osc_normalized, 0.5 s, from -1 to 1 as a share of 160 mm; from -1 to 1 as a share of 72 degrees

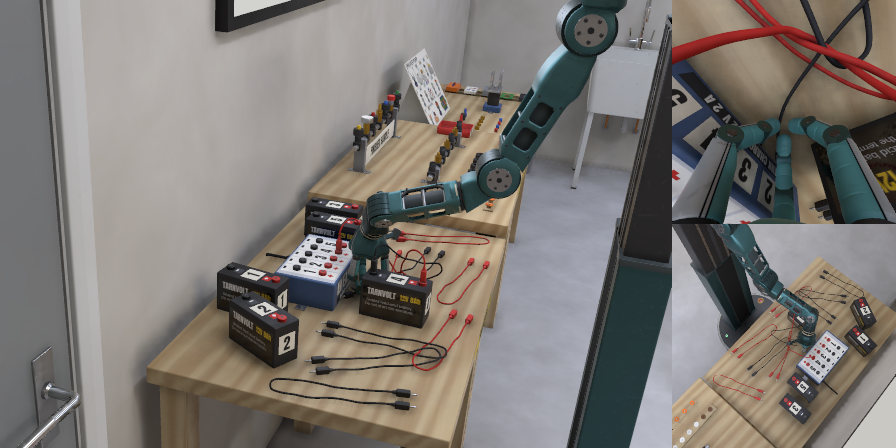R 474 3 15, 1 0 -100, -50 87 0, 12, tips 0 -14 153, 13 7 152, -12 7 152. Base. Camera 99 1633 888, 25 -89 -39, -95 -30 6

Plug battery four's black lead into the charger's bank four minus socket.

[0.000, 0.000, 0.000, 0.000, 0.000, 0.000, 1.00, 0.000, 0.043, 0.003, -0.033, -0.025, 0.001, 0.040, -0.026, 0.004, 0.000, 0.000, 0.000]
